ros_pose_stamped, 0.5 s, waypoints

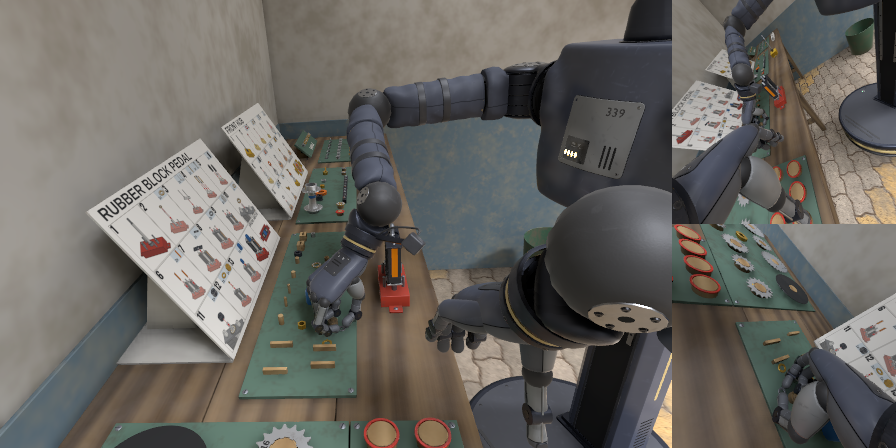R 573 -20 4, 0 0 -100, 96 28 0, 1, tips 18 34 106, 18 57 108, 7 44 68, -10 40 59, -21 39 54. L 496 265 140, 1 0 -100, 11 99 0, 96, tips 15 12 123, 21 -106 124, 4 -106 125, -13 -107 122, -28 -104 102. Base. Camera 708 494 447, -24 -87 -42, -95 30 -7
right_pose: {position: {x: 0.5728, y: -0.0197, z: 0.0042}, orientation: {x: -0.602, y: -0.799, z: 0.000, w: 0.001}}
right_gripper: {position: 0.0010}
right_thumb: {thumb_x: 0.0178, thumb_y: 0.0342, thumb_z: 0.1063}
right_index: {index_x: 0.0185, index_y: 0.0566, index_z: 0.1078}
right_middle: {middle_x: 0.0068, middle_y: 0.0439, middle_z: 0.0675}
right_ring: {ring_x: -0.0097, ring_y: 0.0402, ring_z: 0.0594}
right_little: {little_x: -0.0212, little_y: 0.0391, little_z: 0.0539}
left_pose: {position: {x: 0.4961, y: 0.2647, z: 0.1403}, orientation: {x: 0.054, y: 0.999, z: 0.001, w: 0.005}}
left_gripper: {position: 0.0960}
left_thumb: {thumb_x: 0.0150, thumb_y: 0.0120, thumb_z: 0.1231}
left_index: {index_x: 0.0211, index_y: -0.1057, index_z: 0.1242}
left_middle: {middle_x: 0.0040, middle_y: -0.1062, middle_z: 0.1253}
left_ring: {ring_x: -0.0126, ring_y: -0.1069, ring_z: 0.1215}
left_little: {little_x: -0.0282, little_y: -0.1044, little_z: 0.1022}
base: {forward: 0.0000, left: 0.0000, turn_left: 0.000}

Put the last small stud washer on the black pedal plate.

right_pose: {position: {x: 0.5622, y: -0.0251, z: 0.0380}, orientation: {x: -0.606, y: -0.795, z: 0.002, w: -0.001}}
right_gripper: {position: 0.0000}
right_thumb: {thumb_x: 0.0178, thumb_y: 0.0362, thumb_z: 0.1054}
right_index: {index_x: 0.0195, index_y: 0.0540, index_z: 0.1063}
right_middle: {middle_x: 0.0068, middle_y: 0.0439, middle_z: 0.0668}
right_ring: {ring_x: -0.0097, ring_y: 0.0419, ring_z: 0.0587}
right_little: {little_x: -0.0215, little_y: 0.0410, little_z: 0.0537}
left_pose: {position: {x: 0.4960, y: 0.2646, z: 0.1405}, orientation: {x: 0.054, y: 0.999, z: 0.001, w: 0.005}}
